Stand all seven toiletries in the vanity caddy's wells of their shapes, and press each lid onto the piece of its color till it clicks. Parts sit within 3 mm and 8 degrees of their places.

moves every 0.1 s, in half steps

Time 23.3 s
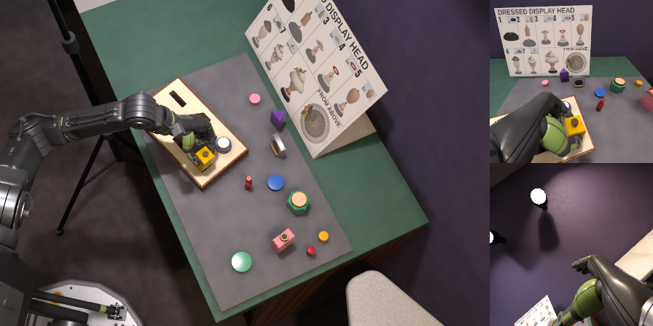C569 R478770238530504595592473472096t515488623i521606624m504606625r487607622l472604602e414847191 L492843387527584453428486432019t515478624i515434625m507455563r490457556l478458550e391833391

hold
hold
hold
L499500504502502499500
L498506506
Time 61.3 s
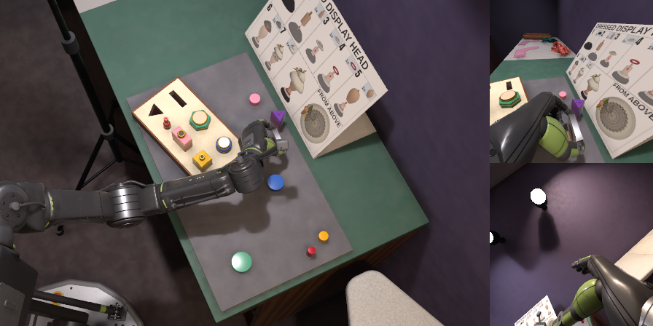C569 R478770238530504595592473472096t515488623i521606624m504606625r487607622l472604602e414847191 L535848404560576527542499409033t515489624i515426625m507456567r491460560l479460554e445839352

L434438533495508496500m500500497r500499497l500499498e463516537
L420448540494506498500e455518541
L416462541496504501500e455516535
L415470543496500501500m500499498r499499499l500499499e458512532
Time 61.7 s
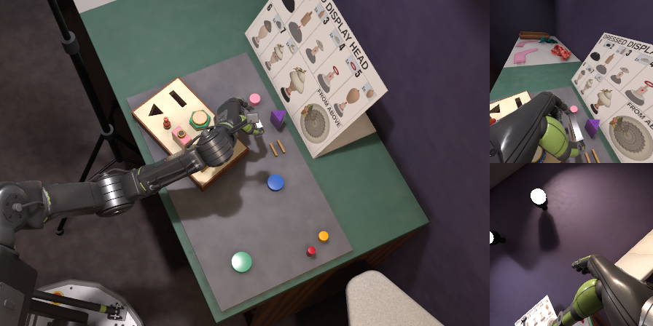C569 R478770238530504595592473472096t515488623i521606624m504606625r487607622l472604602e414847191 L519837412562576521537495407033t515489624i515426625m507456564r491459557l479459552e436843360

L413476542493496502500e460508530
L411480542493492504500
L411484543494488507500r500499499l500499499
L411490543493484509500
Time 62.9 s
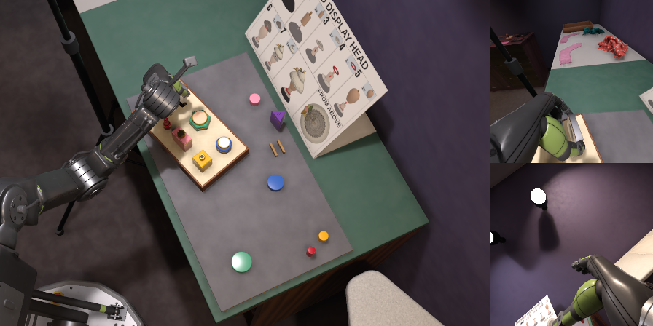C569 R478770238530504595592473472096t515488623i521606624m504606625r487607622l472604602e414847191 L472842435540588526568491427034t515489624i515426625m507455563r490458556l478458551e420846370

L499510498
L499502498
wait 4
L499496498
hold
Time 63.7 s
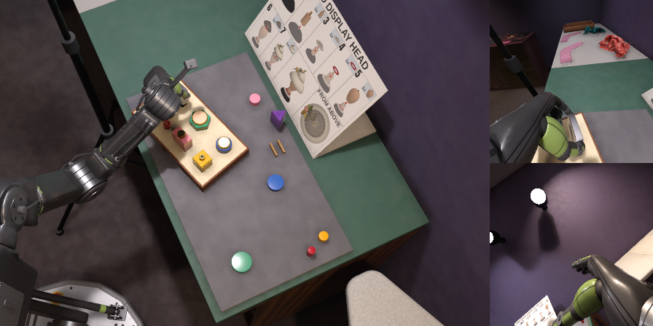C569 R478770238530504595592473472096t515488623i521606624m504606625r487607622l472604602e414847191 L472844435539588526569491428034t515489624i515426625m507455563r490458556l478458551e419846369

hold
L497504497
L496512499
L496512499
L498508499501500498500
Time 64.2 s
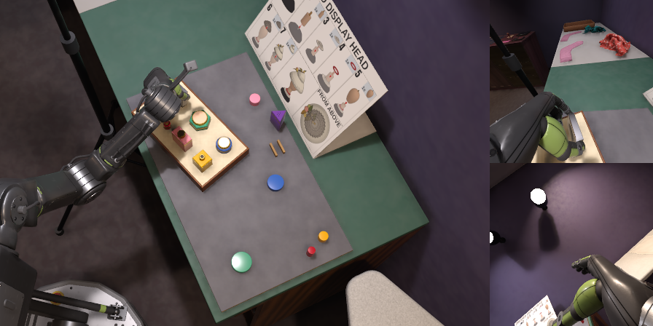C569 R478770238530504595592473472096t515488623i521606624m504606625r487607622l472604602e414847191 L472846435539588526569491428034t515489624i515426625m507455563r490458556l478458551e418847368

L499502504
L498500508502500499500
L496500501512500495500
L491504489524500490500
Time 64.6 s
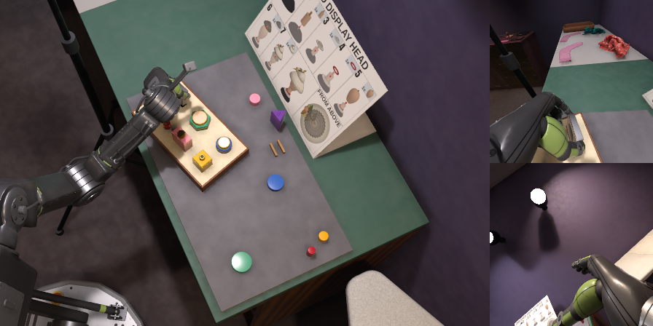C569 R478770238530504595592473472096t515488623i521606624m504606625r487607622l472604602e414847191 L472847436541586530568492428034t515489624i515426625m507455563r490458556l478458551e417848367

L489506480529500487500
L489506478526500489500
L494504486517500492500
Le486502498
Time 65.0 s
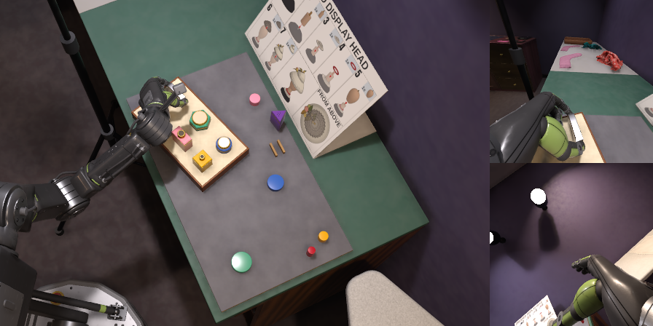C569 R478770238530504595592473472096t515488623i521606624m504606625r487607622l472604602e414847191 L471849433547576544568500427034t515489624i515426625m507455563r490458556l478458551e408854360

L498498499500500500500
hold
L498498499
L500506500
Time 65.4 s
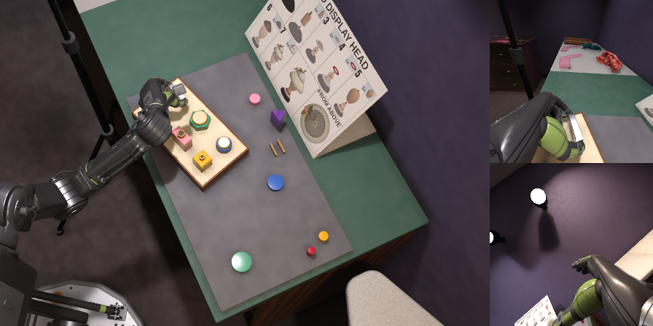C569 R478770238530504595592473472096t515488623i521606624m504606625r487607622l472604602e414847191 L471849433547576544568500427034t515489624i515426625m507455563r490458556l478458551e408853361

L501516498
L499518498
L498514499
hold
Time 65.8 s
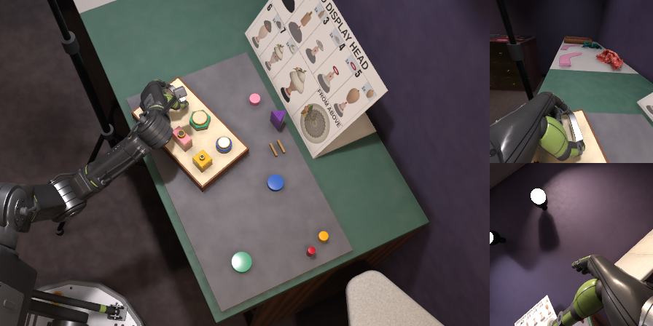C569 R478770238530504595592473472096t515488623i521606624m504606625r487607622l472604602e414847191 L471853433547576544568500427034t515489624i515426625m507455563r490458556l478458551e407854360

L499500498
hold
hold
L500498500t501486499i502513498
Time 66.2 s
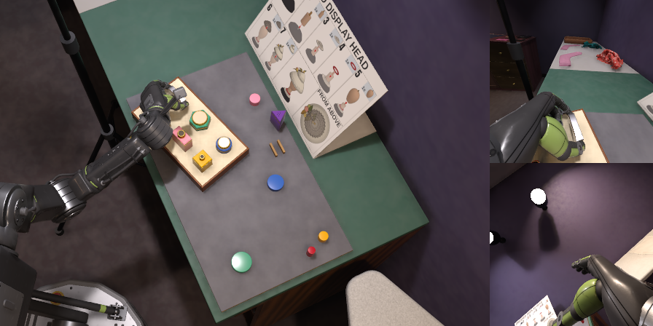C569 R478770238530504595592473472096t515488623i521606624m504606625r487607622l472604602e414847191 L471853433547576544568500427034t515489624i515426625m507455563r490458556l478458551e406854359

L500496500t500495500i500505500
Lt500501500i500499500
L498492499t500503500i500497500
L498480499499504502500t500505500i500495500
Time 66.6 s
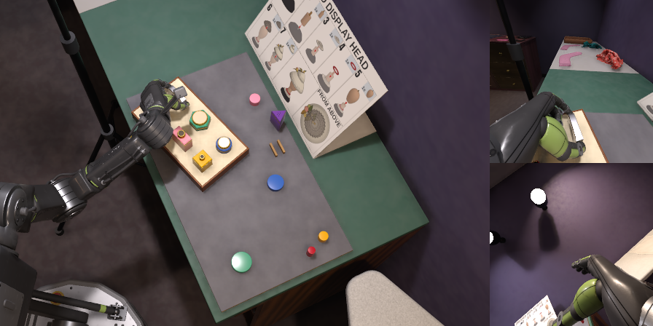C569 R478770238530504595592473472096t515488623i521606624m504606625r487607622l472604602e414847191 L471852433547577544568500427038t515491624i515423625m507455563r490458556l478458551e407854360

L502468499501510504500t500513500i500483500m500501505r500500503l501502502
L509456498502520509500t500508500i500486500m500502507r500501504l500501503
L518448497501526513500t500504500m500502508r500502507l500501504e501482540
L528446495501530513500t500498500m500500506r500500504l500501503
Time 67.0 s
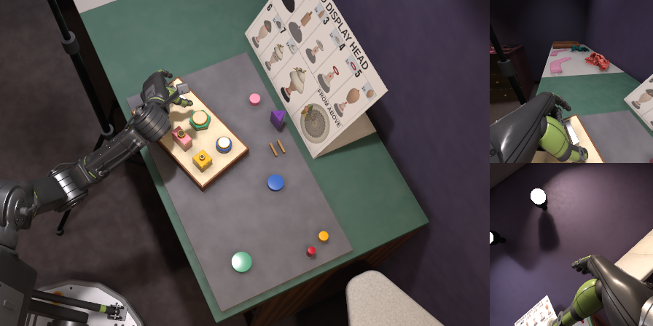C569 R478770238530504595592473472096t515488623i521606624m504606625r487607622l472604602e414847191 L474843433548580537555505417052t515500624i515408625m507457571r490459561l478459554e407851365

L537452494500532515500m500499504r500500504l501503504
L543458494502532515500t500499500r500500502l501502503
L546468492503530513500m500500502r500500502l501501503
L542478491501526511500r500500502
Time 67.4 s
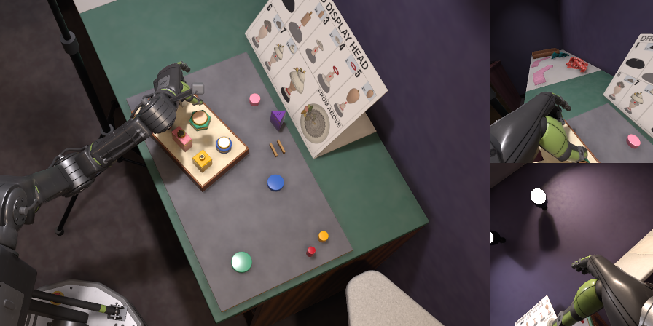C569 R478770238530504595592473472096t515488623i521606624m504606625r487607622l472604602e414847191 L484835431546585527534512407052t515499625i515408625m507457574r490459564l479462558e412846373

L533488493500520508500
L522496496501514504500r500501501l500499501
L509502496501508502500
L501502496
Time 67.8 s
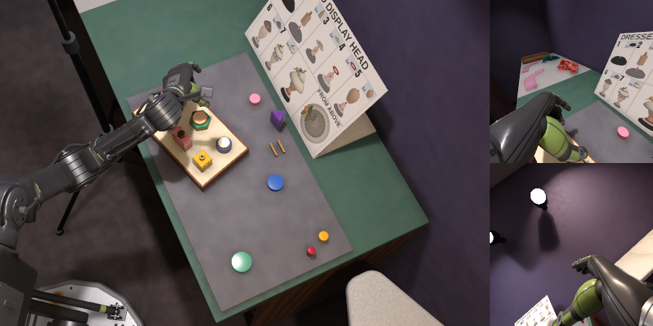C569 R478770238530504595592473472096t515488623i521606624m504606625r487607622l472604602e414847191 L488835430545586523525513404051t515499625i515408625m507457574r490460566l479461559e414844375

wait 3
L498496499i501499500
Lt500503500i503496500m499499511
Lt500508500i505491500m498485535
Lt500512499i506488499m499463547
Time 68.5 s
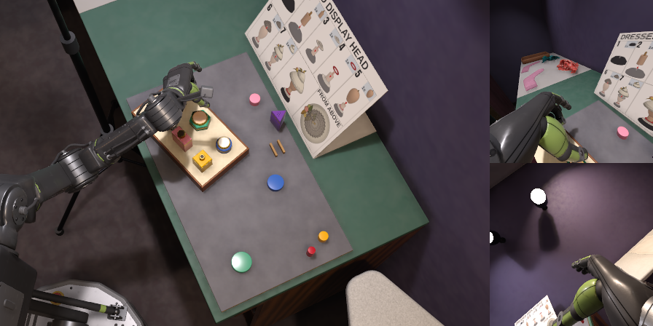C569 R478770238530504595592473472096t515488623i521606624m504606625r487607622l472604602e414847191 L488835430545586523525513404054t515500625i517405625m506457581r490460566l479461560e414844375

Lt500510499i506491499m501442538
Lm501457518
Lm501472502
Lt500501500m500488499
